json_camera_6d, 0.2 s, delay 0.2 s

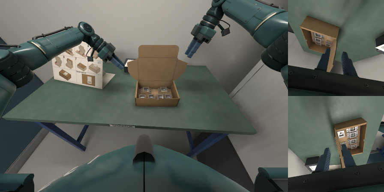R 233 -219 498, -32 68 66, -2 70 -72, 30. L -127 -172 542, 65 53 55, -7 -67 74, 30. Base. Head 0 46. Camera 445, 0 -70 -72
{"right": {"position": [0.233, -0.219, 0.498], "rotation": [0.946, 0.243, 0.215, -0.015, 0.695, -0.719], "gripper": 0.030}, "left": {"position": [-0.127, -0.172, 0.542], "rotation": [-0.759, 0.512, 0.402, -0.065, -0.674, 0.735], "gripper": 0.030}, "base": [0.000, 0.000, 0.000], "head": [0.001, 0.798]}

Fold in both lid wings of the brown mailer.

{"right": {"position": [0.234, -0.220, 0.498], "rotation": [0.948, 0.237, 0.211, -0.016, 0.700, -0.714], "gripper": 0.030}, "left": {"position": [-0.118, -0.185, 0.534], "rotation": [-0.740, 0.473, 0.479, 0.014, -0.701, 0.713], "gripper": 0.030}, "base": [0.000, 0.000, 0.000], "head": [0.001, 0.798]}
